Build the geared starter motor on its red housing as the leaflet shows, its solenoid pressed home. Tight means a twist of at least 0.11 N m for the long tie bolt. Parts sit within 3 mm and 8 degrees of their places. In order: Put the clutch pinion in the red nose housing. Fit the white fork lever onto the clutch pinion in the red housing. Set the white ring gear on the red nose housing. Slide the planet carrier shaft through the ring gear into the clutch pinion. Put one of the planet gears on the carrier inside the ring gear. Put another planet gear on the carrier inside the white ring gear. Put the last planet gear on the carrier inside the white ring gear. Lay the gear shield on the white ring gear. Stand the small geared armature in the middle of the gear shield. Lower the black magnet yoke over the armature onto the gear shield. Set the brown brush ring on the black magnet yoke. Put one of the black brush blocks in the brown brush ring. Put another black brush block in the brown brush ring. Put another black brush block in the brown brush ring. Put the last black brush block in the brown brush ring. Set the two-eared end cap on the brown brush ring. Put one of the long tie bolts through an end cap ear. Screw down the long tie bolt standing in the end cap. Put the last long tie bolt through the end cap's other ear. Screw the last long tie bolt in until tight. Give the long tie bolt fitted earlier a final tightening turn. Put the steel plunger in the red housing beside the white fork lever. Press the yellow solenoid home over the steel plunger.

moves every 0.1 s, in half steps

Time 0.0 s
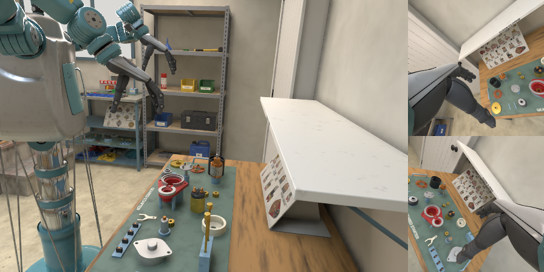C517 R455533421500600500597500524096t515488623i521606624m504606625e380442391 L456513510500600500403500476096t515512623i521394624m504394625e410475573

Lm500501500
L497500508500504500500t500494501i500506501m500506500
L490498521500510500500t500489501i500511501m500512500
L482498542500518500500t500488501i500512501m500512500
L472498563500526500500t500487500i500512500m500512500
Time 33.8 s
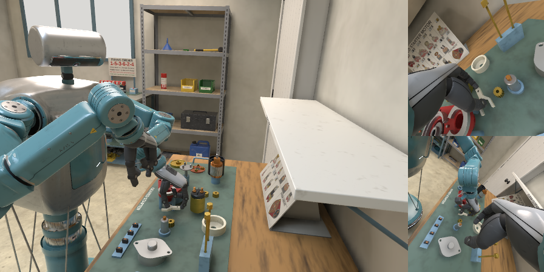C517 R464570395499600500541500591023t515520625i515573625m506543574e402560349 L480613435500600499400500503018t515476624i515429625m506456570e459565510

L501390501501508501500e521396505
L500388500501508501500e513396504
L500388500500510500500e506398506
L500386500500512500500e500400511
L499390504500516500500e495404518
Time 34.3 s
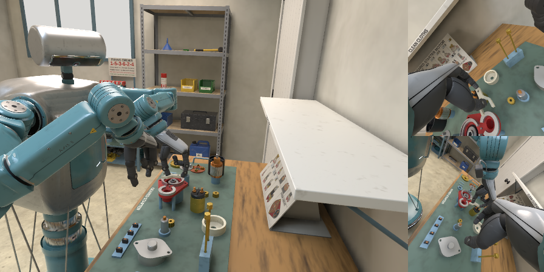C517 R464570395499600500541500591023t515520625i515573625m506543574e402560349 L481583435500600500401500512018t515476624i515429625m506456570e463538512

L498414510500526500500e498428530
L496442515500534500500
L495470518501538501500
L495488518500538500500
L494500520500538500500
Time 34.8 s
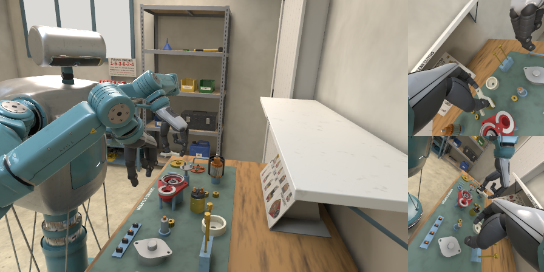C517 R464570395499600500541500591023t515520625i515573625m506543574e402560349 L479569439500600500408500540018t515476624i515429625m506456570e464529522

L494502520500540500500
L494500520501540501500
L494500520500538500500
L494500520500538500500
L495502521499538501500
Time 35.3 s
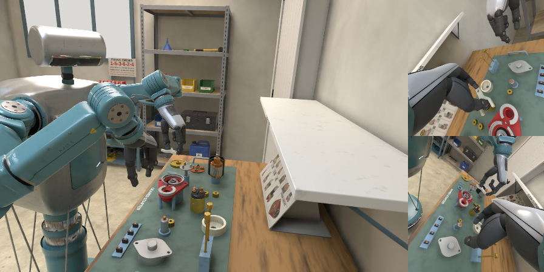C517 R464570395499600500541500591023t515520625i515573625m506543574e402560349 L478569444500600500428500570018t515476624i515429625m506456570e466533534

L497500520500540503500
L495500518500540500500
L495500518500538500500
L494500520500538500500
L494504520500538500500
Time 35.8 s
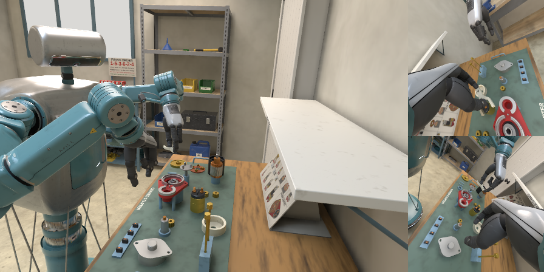C517 R464570395499600500541500591023t515520625i515573625m506543574e402560349 L476569449500600500457500590018t515476624i515429625m506456570e466538542

L495510521500538500500
L494528520501540501500
L495548518501540501500
L495574518500538500500
L497594517500536500500
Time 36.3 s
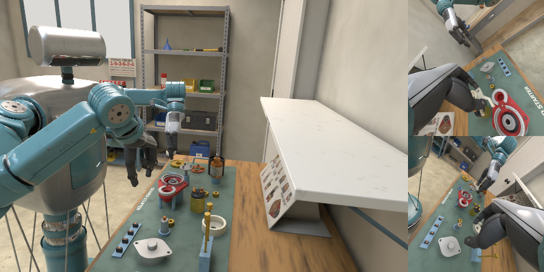C517 R464570395499600500541500591023t515520625i515573625m506543574e402560349 L475579454500600500491500600018t515476624i515429625m506456570e466548548

L496604515500534500500
L496598513500530500500
L497576511501522499500
L498550507501514499500
L499524504500508500500
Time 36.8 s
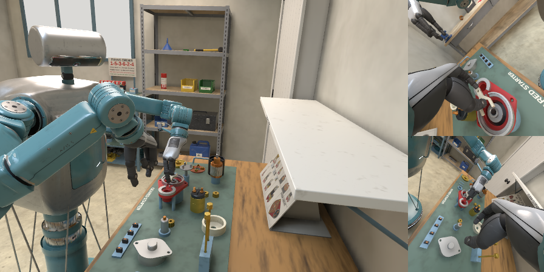C517 R464570395499600500541500591023t515520625i515573625m506543574e402560349 L474601458500600501515499599018t515476624i515429625m506456570e464561550

L499508501
hold
hold
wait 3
L500504503500504500500
L499508504500506500500
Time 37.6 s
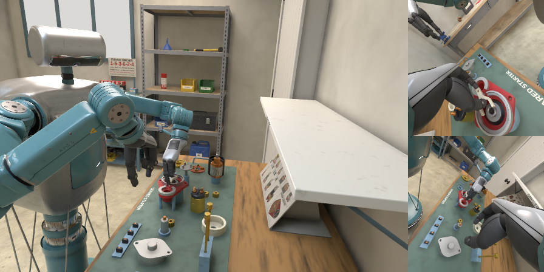C517 R464570395499600500541500591023t515520625i515573625m506543574e402560349 L474602458500600500517500599018t515476624i515429625m506456570e464562550

L499512504
L500514503500502500500e500500503
L500516500
L500516500
L499510499
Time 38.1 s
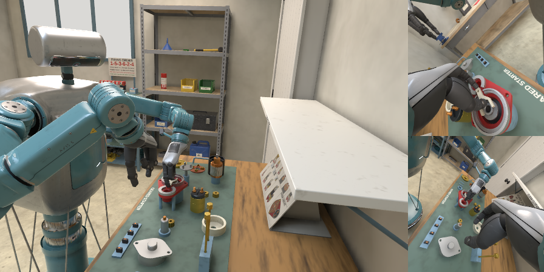C517 R464570395499600500541500591023t515520625i515573625m506543574e402560349 L474605458500600500519500598018t515476624i515429625m506456570e463563550

L500510500
hold
hold
hold
L499500501
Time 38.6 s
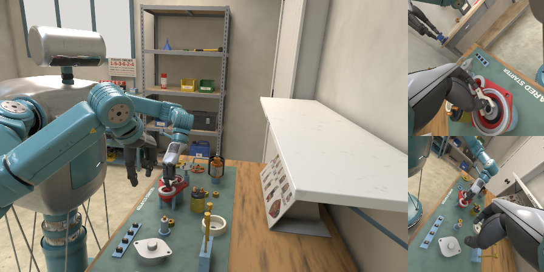C517 R464570395499600500541500591023t515520625i515573625m506543574e402560349 L474605458500600501519499598018t515476624i515429625m506456570e463563550

L499492501
L500482500
L500478500
L500486500
hold
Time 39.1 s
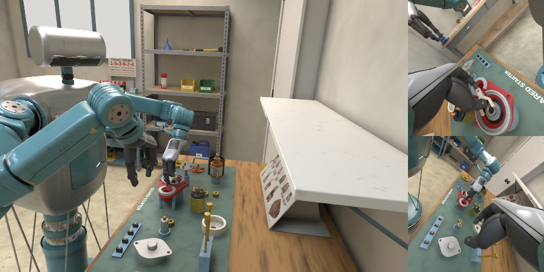C517 R464570395499600500541500591023t515520625i515573625m506543574e402560349 L474602459500600500519500598018t515476624i515429625m506456570e464561550

hold
L500500500
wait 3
L500504500
L500506500
L500508500
L500506500
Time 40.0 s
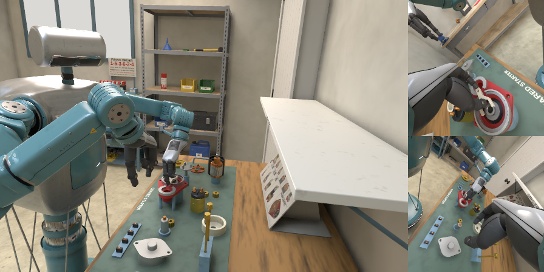C517 R464570395499600500541500591023t515520625i515573625m506543574e402560349 L474603459500600500519500598018t515476624i515429625m506456570e464562550

L500504500
L500504500
hold
L501504501
L500502500
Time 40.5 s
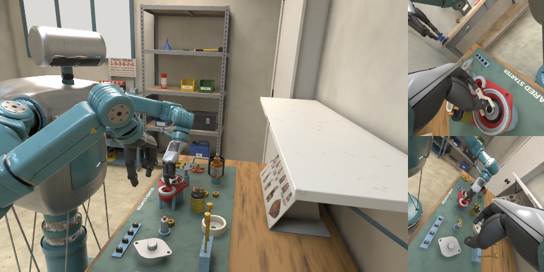C517 R464570395499600500541500591023t515520625i515573625m506543574e402560349 L474604459500600500519500598018t515476624i515429625m506456570e463562550

L497502500
L499502499
hold
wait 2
L500502500
hold
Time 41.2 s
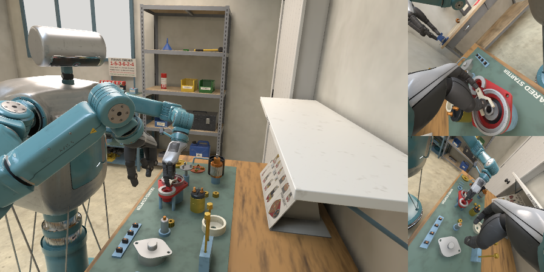C517 R464570395499600500541500591023t515520625i515573625m506543574e402560349 L474605459500600500519500598018t515476624i515429625m506456570e463563550

hold
L500502500
L500506500
L500512500
hold
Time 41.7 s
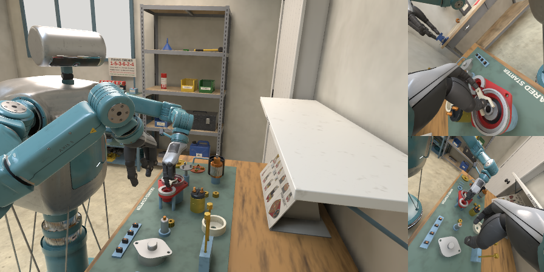C517 R464570395500600500541500591023t515520625i515573625m506543574e402560349 L474605458500600500519500598018t515476624i515429625m506456570e463563550

hold
hold
L499500501
L499492501
L500482500
L500478500
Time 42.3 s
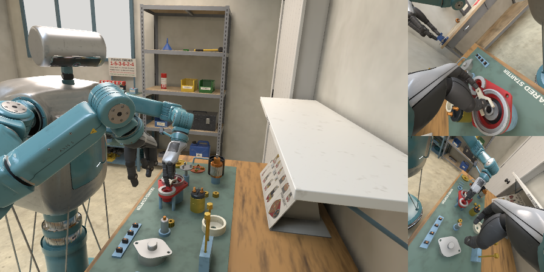C517 R464570395499600500541500591023t515520625i515573625m506543574e402560349 L474604459500600501519500598018t515476624i515429625m506456570e463562550

L500486500
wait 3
L500500500
hold
hold
L500504500
L501508501
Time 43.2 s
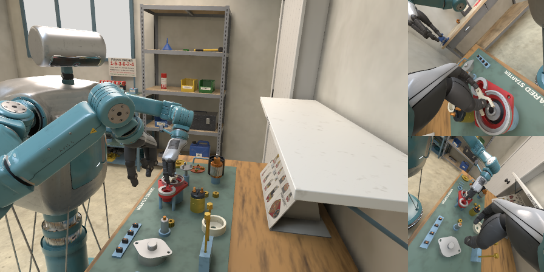C517 R464570395499600500541500591023t515520625i515573625m506543574e402560349 L474602459500600500519500598018t515476624i515429625m506456570e464562550

L501508501
hold
L501504499
L501504499
L500504500
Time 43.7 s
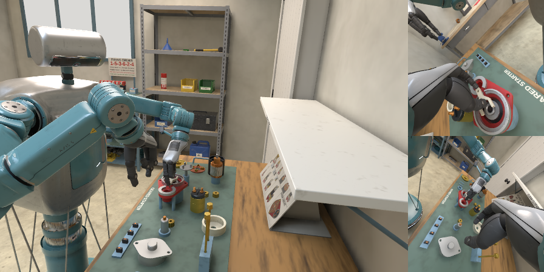C517 R464570395499600500541500591023t515520625i515573625m506543574e402560349 L474604459500600500519500598018t515476624i515429625m506456570e463562550

L499504501
hold
L499502501
L497500500
L499500499
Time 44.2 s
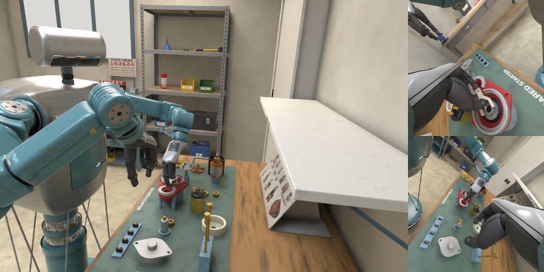C517 R464570395499600500541500591023t515520625i515573625m506543574e402560349 L474604459500600500519500598018t515476624i515429625m506456570e463563550

L500502497
hold
L501502499
L503500500
L501500501
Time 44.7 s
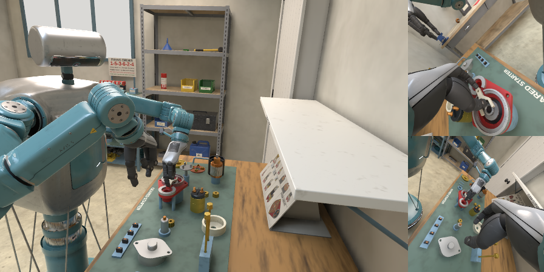C517 R464570395499600500541500591023t515520625i515573625m506543574e402560349 L474604458500600500519500598018t515476624i515429625m506456570e463563550

L500500503
hold
L497502500
hold
L499502499
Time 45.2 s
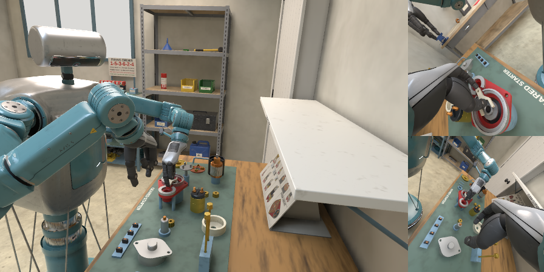C517 R464570395499600500541500591023t515520625i515573625m506543574e402560349 L474605459500600500519500598018t515476624i515429625m506456570e463563550

L501500499
L503502497
L501506499
L499510501
L500510503
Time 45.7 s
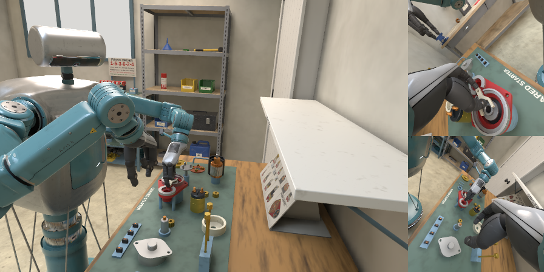C517 R464570395500600500541500591023t515520625i515573625m506543574e402560349 L474605458500600500519500598018t514475624i515429625m506456570e463563550

hold
hold
L499504501
L499500501
L500498500
hold
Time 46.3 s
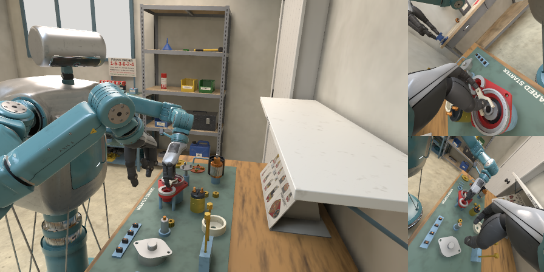C517 R464570395499600500541500591023t515520625i515573625m506543574e402560349 L474605459500600501519499598018t514476624i515429625m506456570e463563550

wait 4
L500502503
hold
L500502500
L500504500
hold
L500504500
hold
hold
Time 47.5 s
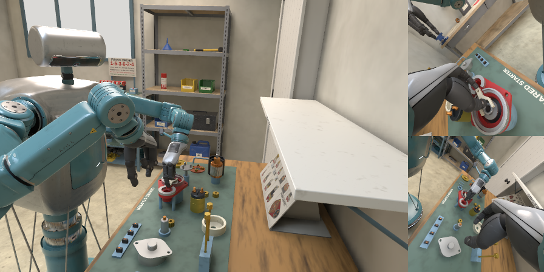C517 R464570395499600500541500591023t515520625i515573625m506543574e402560349 L474605459500600501519500598018t515476624i515429625m506456570e463564550

L500502500
L500500500
L500500500494500500500
L500500503487500501500e494506520
L500502506482500504500
L501504507482500504500
L501506504486500503500
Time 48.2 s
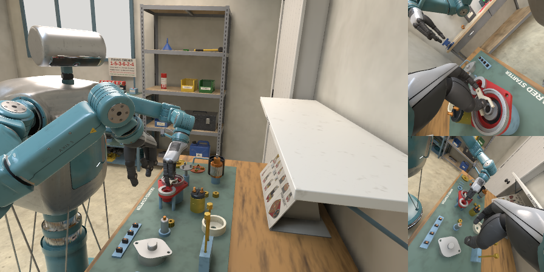C517 R464570395500600500541500591023t515520625i515573625m506543574e402560349 L474605459498599490519510598018t514475624i515429625m506456570e461566555

L501510501
hold
L500512500
hold
hold
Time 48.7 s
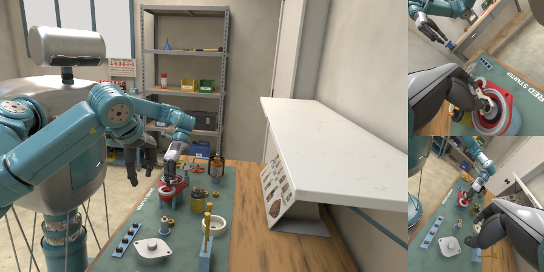C517 R464570395499600500541500591023t515520625i515573625m506543574e402560349 L474604459498599487519513597017t515474624i515428625m506456570e461567556

L499510499506500500500
L497508497516500499500
L497504494524500496500
L499502493530500496500
L499498493527500496500
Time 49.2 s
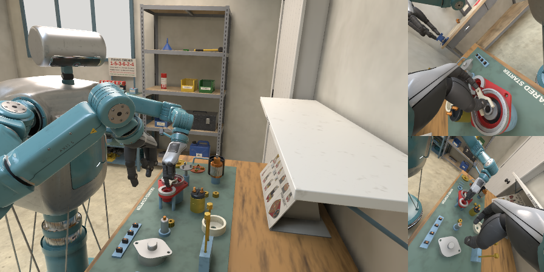C517 R464570395499600500541500591023t515520625i515573625m506543574e403560349 L474605459500600503519497598018t515475624i515429625m506456570e464562549

L500496494520500495500
L500500497511500497500
L500504497
L500506500
hold
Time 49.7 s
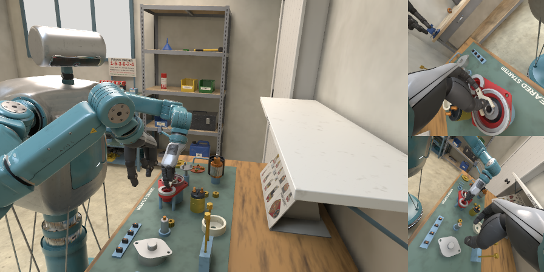C517 R464570395499600500541500591023t515520625i515573625m506543574e402560349 L474605458502599512519488597018t515475624i515429625m506456570e465560545

hold
L500502500
hold
hold
hold
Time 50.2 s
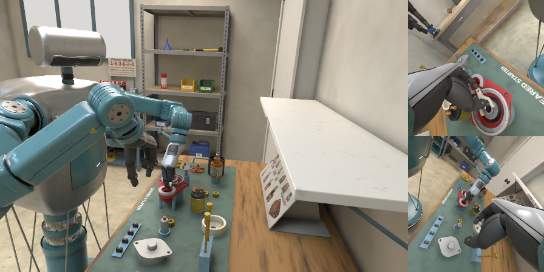C517 R464570395499600500541500591023t515520625i515573625m506543574e402560349 L474606458502599512519488597018t515475624i515429625m506456570e465560545

Lt500498500i501502500
Lt500499500i500500501
Lt500501500i500499500
Lt500502500i500499500
Lt500503500i500498499
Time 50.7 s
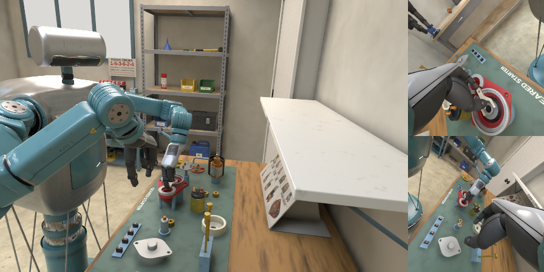C517 R464570395499600500541500591023t515520625i515573625m506543574e402560349 L474606458502599512519488597020t514477625i515427626m506456570e465560545

Lt500503500m500500501
Li500499500m500500502
Lt501502500m500500503
Li500501500
Lm500500502
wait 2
Rt500499500i500502501
Rt500492501i501510502m499501511
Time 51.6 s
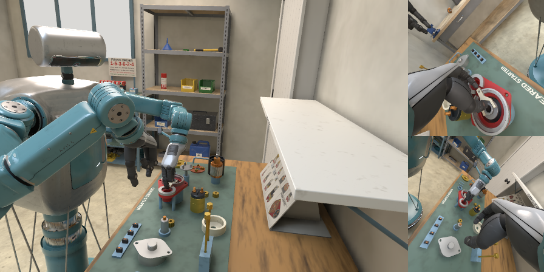C517 R464570395499600500541500591024t515520625i515575626m506543575e402560349 L474606458502599512519488597023t515480624i515426625m506457574e465560545

Rt500481501i502518501m498512532
Rt500473499i506526499m498541547
Rt500475498i505520498m499554539
Ri506513497m502546518
Rm503529502
